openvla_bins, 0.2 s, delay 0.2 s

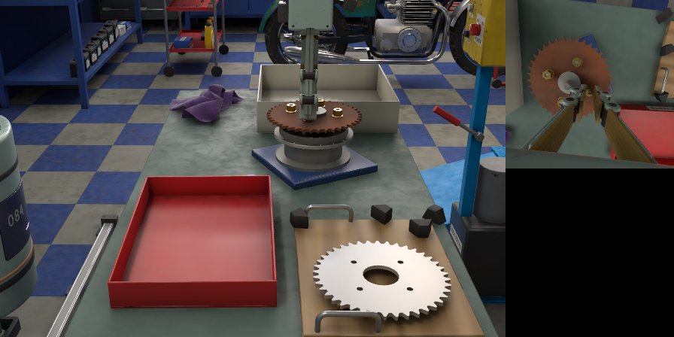R 111 -125 1295, 1 91 40, -8 40 -91, 16. Camera 561, -1 -91 -41

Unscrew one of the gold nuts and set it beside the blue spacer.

128 128 128 128 128 128 46
